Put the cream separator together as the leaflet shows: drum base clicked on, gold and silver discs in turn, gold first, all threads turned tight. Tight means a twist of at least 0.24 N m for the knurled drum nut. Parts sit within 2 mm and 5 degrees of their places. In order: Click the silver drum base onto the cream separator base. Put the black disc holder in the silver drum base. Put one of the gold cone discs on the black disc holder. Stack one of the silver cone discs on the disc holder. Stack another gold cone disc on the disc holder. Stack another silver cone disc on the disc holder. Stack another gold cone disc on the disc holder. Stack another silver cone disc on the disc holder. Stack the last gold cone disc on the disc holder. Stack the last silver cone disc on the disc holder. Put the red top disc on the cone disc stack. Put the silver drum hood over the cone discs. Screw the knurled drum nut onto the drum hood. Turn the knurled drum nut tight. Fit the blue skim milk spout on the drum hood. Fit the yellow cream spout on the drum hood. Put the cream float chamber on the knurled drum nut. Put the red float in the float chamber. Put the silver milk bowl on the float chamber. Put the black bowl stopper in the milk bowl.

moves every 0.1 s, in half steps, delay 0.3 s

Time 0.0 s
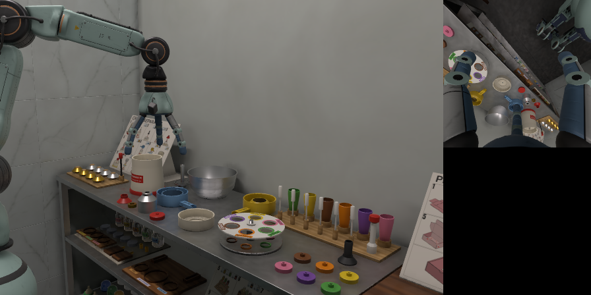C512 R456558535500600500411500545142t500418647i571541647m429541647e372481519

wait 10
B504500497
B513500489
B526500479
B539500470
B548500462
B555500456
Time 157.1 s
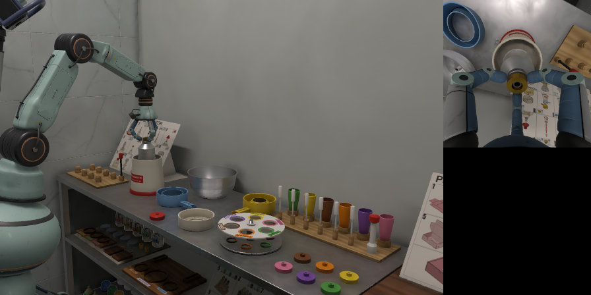C512 R420585697500600500430500572038t500473633i523513633m477513633e371492632

R500500500500398500500
R500500500500398500500
R500500500500398500500
R500500500500404500500t500507500i495497500m505497500
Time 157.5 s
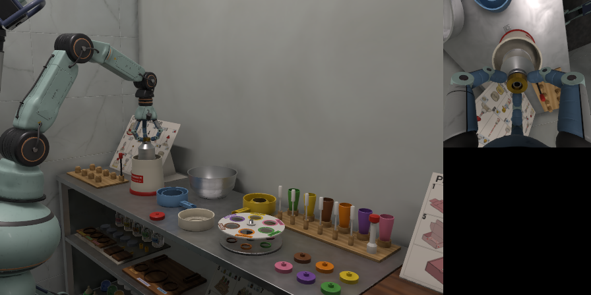C512 R420585697500600500400500502038t500473633i523513633m477513633e371492632

R500500500500442500500t500502500i497498499m503498499
R500500500500480500500t500507497i490494495m510494495
Rt500501499i496498498m504498498
Rt500508496i489493493m512494493
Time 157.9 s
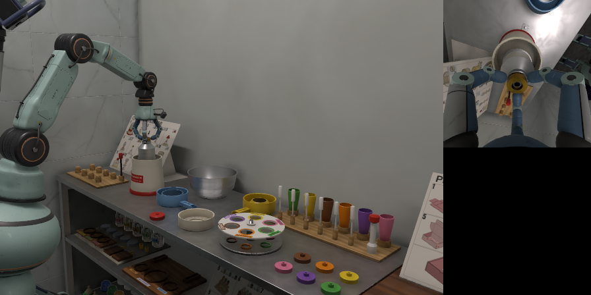C512 R420585697500600500424500435033t500476633i521512633m479512633e371492632

Rt500513492i482489487m519490487
R500498500500508500500t500515490i479488484m521489484
R500498500500544500500t500515491i480488485
R500498500500582500500m519488485
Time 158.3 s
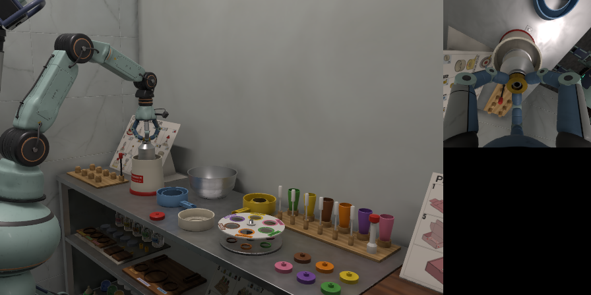C512 R420585697500600500426500432029t500477632i519511632m481511632e371492632

R500498500500600500500t500514491
R500498500500602500500
R500498500500604500500
R500498500500604500500
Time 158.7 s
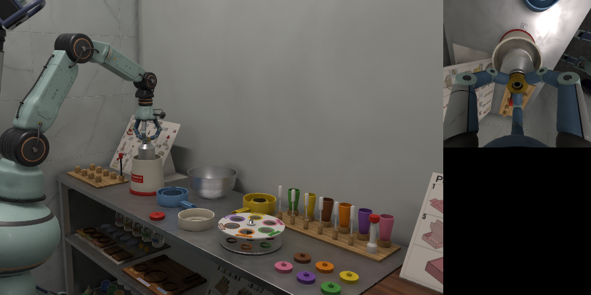C512 R420585697500600500405500469028t500478632i520510632m482511632e371492632

R500498498500604500500
R500498498500602500500
R500498498500604500500
R500498500502602500500
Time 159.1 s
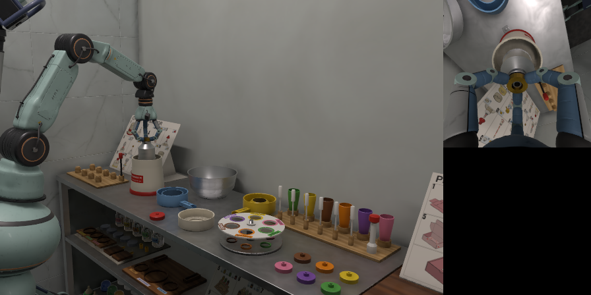C512 R420585697500600500407500537028t500478632i520510632m482511632e371492632

R500498500502602500500
R500498500500604500500i478490485
R498498500500602500500
R498498500502602500500
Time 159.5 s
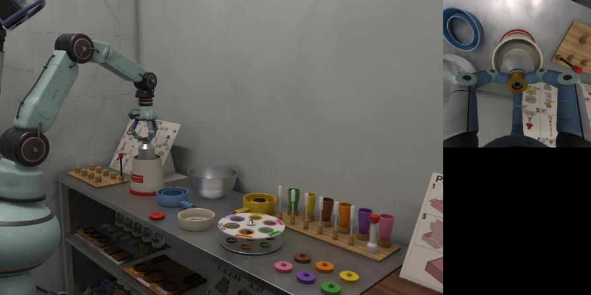C512 R420585697500600500469500595028t500478632i520510632m482511632e371492632

R500498500502604500500
R500498500500604500500
R500498500500602500500
R500498500500602500500
